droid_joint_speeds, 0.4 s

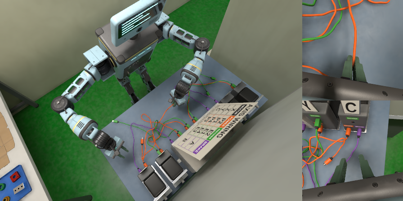R joints 115 78 -95 97 91 -57 -3, 548 -469 159, 47 17 -87, 35 -94 0, 31. L joints 112 19 -98 92 95 -69 -29, 489 1 96, -4 -24 -97, -99 17 0, 4. Torso joints 439. Base. Camera 808 -385 1198, -37 23 -90, 64 77 -7

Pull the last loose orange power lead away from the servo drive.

[0.00, 0.00, 0.00, 0.00, 0.00, 0.00, 0.00, 0.71, 0.01, 0.03, -0.05, 0.41, 0.00, -0.06, -0.46, 1.00, 0.000, 0.000, 0.000, 0.000]
